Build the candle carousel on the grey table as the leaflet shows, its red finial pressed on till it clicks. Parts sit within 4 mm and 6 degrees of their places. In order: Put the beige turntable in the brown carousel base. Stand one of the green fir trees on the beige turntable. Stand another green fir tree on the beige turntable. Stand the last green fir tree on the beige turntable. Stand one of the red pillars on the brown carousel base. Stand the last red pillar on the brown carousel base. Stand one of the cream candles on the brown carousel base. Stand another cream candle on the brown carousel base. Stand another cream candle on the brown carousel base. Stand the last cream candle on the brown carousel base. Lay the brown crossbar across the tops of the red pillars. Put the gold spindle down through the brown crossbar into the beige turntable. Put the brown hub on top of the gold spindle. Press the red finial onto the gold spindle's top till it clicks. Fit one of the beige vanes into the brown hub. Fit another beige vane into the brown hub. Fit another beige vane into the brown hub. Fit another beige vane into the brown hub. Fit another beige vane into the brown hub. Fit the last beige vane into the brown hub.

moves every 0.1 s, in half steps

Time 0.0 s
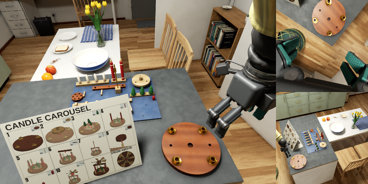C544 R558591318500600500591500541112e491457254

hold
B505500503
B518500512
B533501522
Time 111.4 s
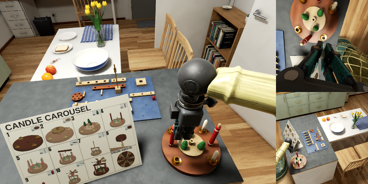C544 R533625330500600501500501400008e631557260

R502598492
R499586498
R498564499
R499544498
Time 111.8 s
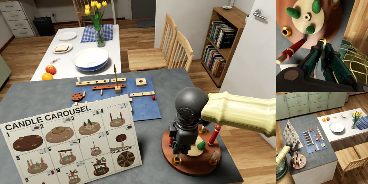C544 R534644329500600501500501400008e630558263

R500520500
hold
R498498499
hold
hold
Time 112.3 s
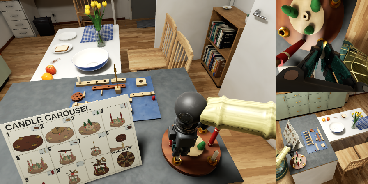C544 R534647329500600501500501400008e630558264

hold
R500502500
R498504501
R498508501
R498508501
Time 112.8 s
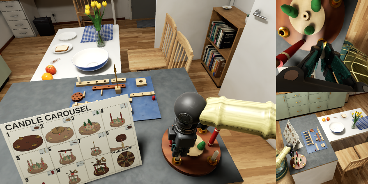C544 R534648329500600501500501400008e630558264

R498508499
R498508499
R500510500
R500510500e502508499
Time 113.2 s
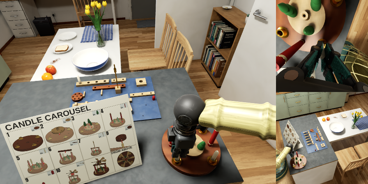C544 R534650329500600501500501400008e630558265

R499510498
R498510499
R500510500
R500510500
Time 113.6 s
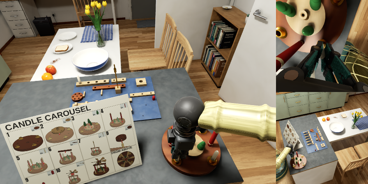C544 R534652329500600501500501400008e630559266

R500512500
R500512500
R500510500
hold
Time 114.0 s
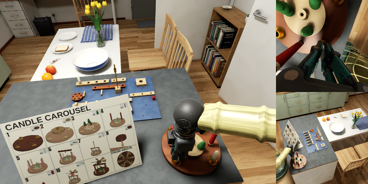C544 R534654329500600501500501400008e629559266

hold
R498502499500500500519
hold
hold
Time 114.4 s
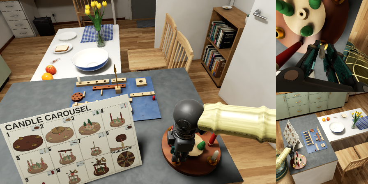C544 R534654329500600501500501400027e629559267

hold
R500498500
hold
hold
hold
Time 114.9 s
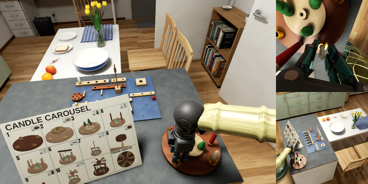C544 R534654329500600501500501400027e629559266

R498478499
R498456499
R499440498
R498428499
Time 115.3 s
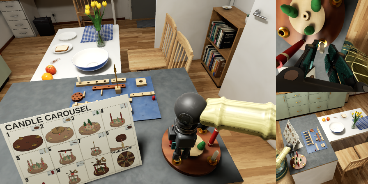C544 R534646329500600501500501400027e630559263

R494414509
R487404519
R472412542
R458430565
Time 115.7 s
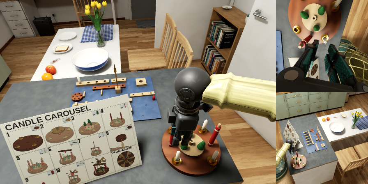C544 R531627333500600501500501400027e629552265

R447448583499498498500e449412598
R441466588500498500503
R437478589500498500500
R437482589
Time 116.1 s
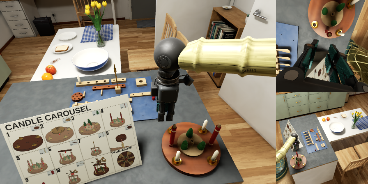C544 R519618352501600500501500400030e616534287

R433490588502498501500
R431496589
R431500587502498501500
R430502585
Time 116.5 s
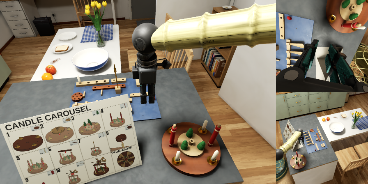C544 R504617372501600500503500400030e599524307

R428504584501498502500
R426508582
R425510581502498501500
R423512581e417510569
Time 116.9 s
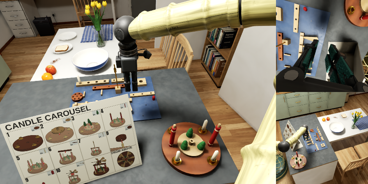C544 R488618390501600500504500400030e580522324

R421514578502498501500
R422516576
R422516575502498501500
R418518573502498501500
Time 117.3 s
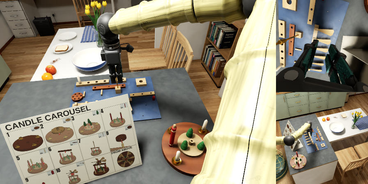C544 R471621407500600499505499400030e561526338

R416520573502496501500
R417520571
R416522569
R414524566504498501500
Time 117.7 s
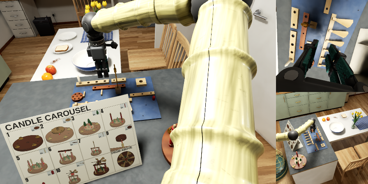C544 R452625422500600499507499400030e540532349

R412526566
R413528564502498501500
R413528562
R412530559504498499500
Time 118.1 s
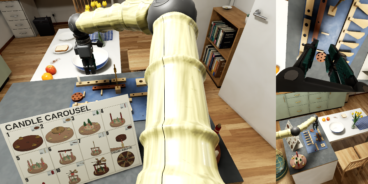C544 R433631436500600499508499400030e516542356

R412532557504498499500
R413536555502498501500
R419538549502498501500
R431538542
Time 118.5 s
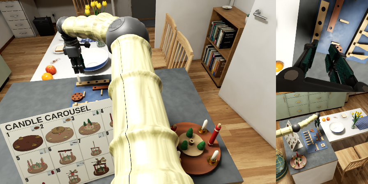C544 R413638448500600499510499401030e489557358

R453534529
R473528518
R491516510
hold
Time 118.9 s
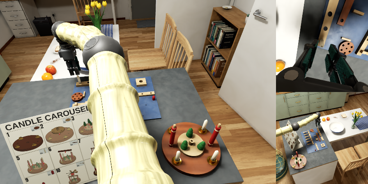C544 R406644452500600500510500401030e475566355

hold
hold
R502520501
R504540501
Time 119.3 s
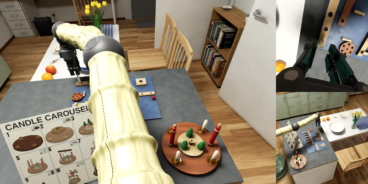C544 R406645452500600500510500401030e475567356

R502550501
R500546500
R499540498
R500528500
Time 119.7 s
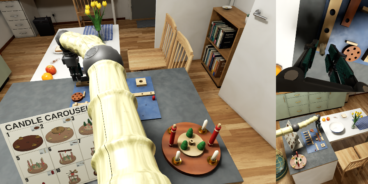C544 R407655452500600500510500401030e473573355

R500514500
hold
hold
R501500498500498500477
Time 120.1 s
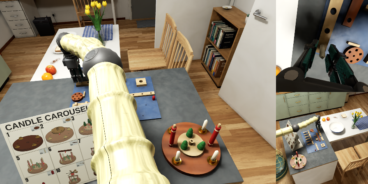C544 R407657452500600500510500401030e473575355

hold
R500500500
R500498500
hold
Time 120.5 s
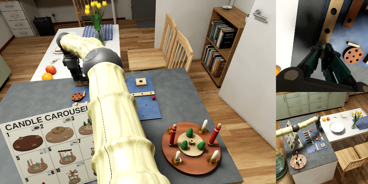C544 R407658452500600500511500401008e473575355

hold
R500500500500500500497
hold
hold
hold
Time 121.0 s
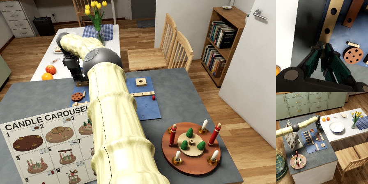C544 R407658452500600500511500401008e473575355

R500478500
R502458499
R513448491
R528454479500502500500
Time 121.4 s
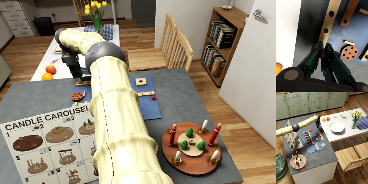C544 R408651451500600500511500401008e477569356

R555462465e599426516
R575472450500502500500e623422512
R586476440
R589480439498502501500
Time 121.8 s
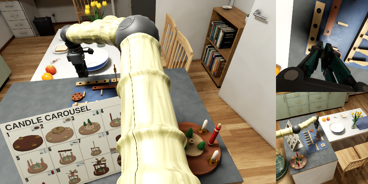C544 R422644442501600502510502400008e502553358

R589484439
R587488438498504499500
R589490439
R589492437
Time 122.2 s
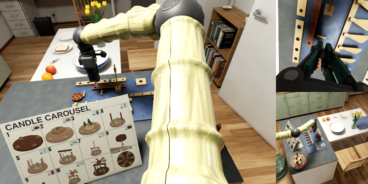C544 R441641428500600502508502400008e527542354

R589492439498502499500
R589494439
R589494439496502499500
R589494439496504499500
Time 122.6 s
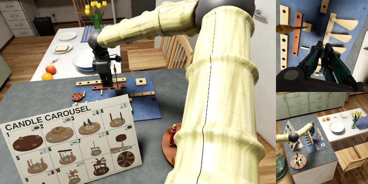C544 R460639415500600502506502400008e549536347

R589496439
R589498439498502499500
R589500439498502499500
R589498439498502499500
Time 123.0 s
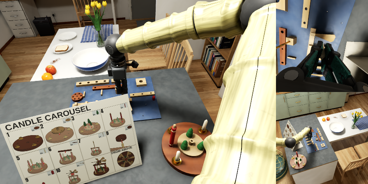C544 R480639402500600502504502400008e568532337

R587498438498502499500
R589502437498504499500
R589502437
R587504438500502500500
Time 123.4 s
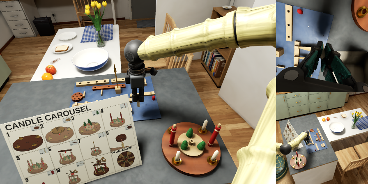C544 R499639388500600501502501400008e587532323

R586504440
R586506440498502499500
R586508440
R584512440499502498500
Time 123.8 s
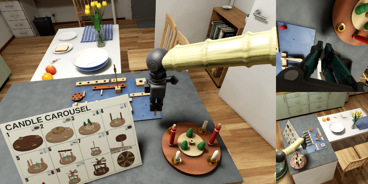C544 R518640375499600502501502400008e605535305

R576516446
R566518455498502499500
R546522469
R526522480
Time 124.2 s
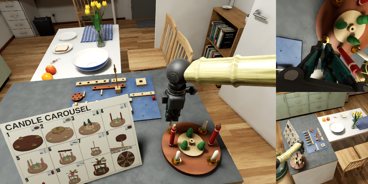C544 R532644365499600501500501400008e616542291

R510514492501502498500
hold
hold
hold
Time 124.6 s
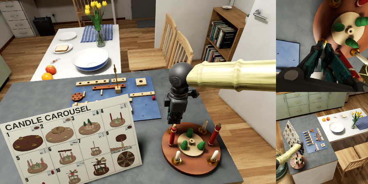C544 R534646364500600502499502400008e617543290

R498500499
R498504499
R498508499
R500510500
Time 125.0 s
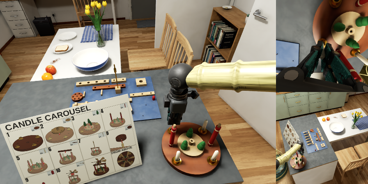C544 R534648364500600501499501400008e617543290

R500510500
R498510499
R498510499
R498510499
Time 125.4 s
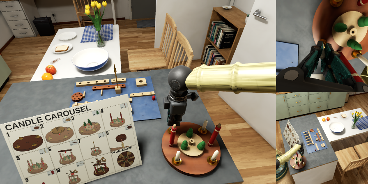C544 R534650364500600501499501400008e616543291

R499510498
R500512500
R500512500
R500512500
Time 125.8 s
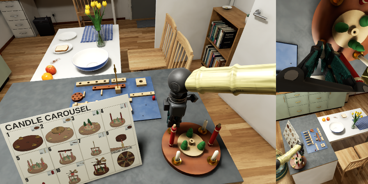C544 R534652364500600501499501400008e616544292

R500510500
R500510500
R500510500
hold
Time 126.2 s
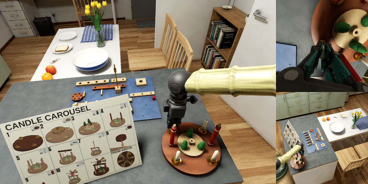C544 R534654364500600501499501400008e616544292

hold
R500502500500500500520
hold
hold
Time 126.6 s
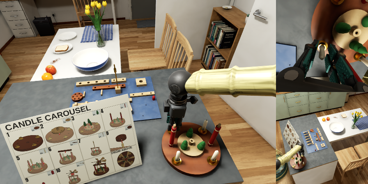C544 R534654364500600501499501400028e616544292

R498498499
hold
hold
hold
hold
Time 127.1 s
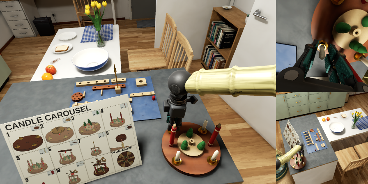C544 R534654364500600501499501400028e616544292

R498480499
R498458499
R498444499
R493440504e503488488
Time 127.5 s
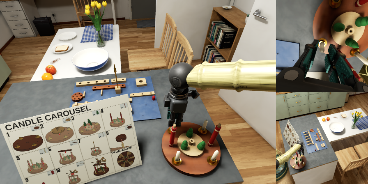C544 R534645364500600502499502400028e617542290

R475440522499498498500e485478517
R456444540499498498506e466464543
R439446556500498500500e449454559
R434450563500498500500e441454565
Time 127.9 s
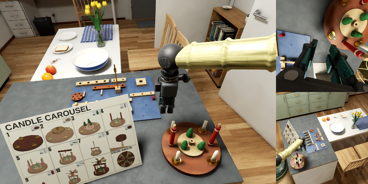C544 R524633374500600501501501400034e611535297

R431454564500498500500e436460568
R429460564500498500500
R429464566500498500500
R428464568500498500500
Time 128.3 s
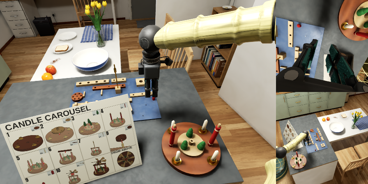C544 R509624388501600500502500400034e596527312

R426466569502496501500
R426470569
R428472570502498501500
R428476570500498500500
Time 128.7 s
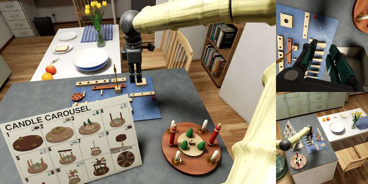C544 R492617404501600500504500400034e579523325

R425478571
R425482571502498501500
R423486571502496501500
R426490569502496501500
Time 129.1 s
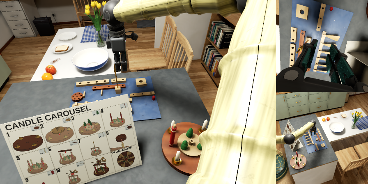C544 R476614419501600500506500400034e560523337

R425498571
R425506573502498501500
R425518571
R428530568502498501500
